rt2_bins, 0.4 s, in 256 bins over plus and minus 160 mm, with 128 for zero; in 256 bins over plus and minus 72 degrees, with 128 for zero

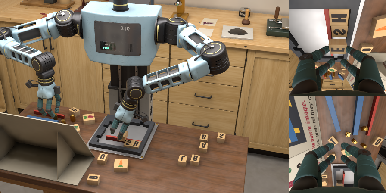R 356 -228 125, 0 0 -100, -100 9 0, 15, tips 19 -16 131, 19 16 131, -19 16 131, -19 -16 131. L 369 56 77, -4 -33 -94, 100 -10 -1, 35, tips 19 25 131, 19 -26 131, -19 -15 129, -19 15 129. Base. Camera 1584 391 991, -84 -16 -51, -19 98 0

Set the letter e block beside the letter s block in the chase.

0 128 128 128 128 128 128 221 128 128 128 128 128 128 128 128 128 128 128 128 128 126 128 128 128 128 207 128 132 129 128 122 130 128 123 130 128 133 130 128 128 128
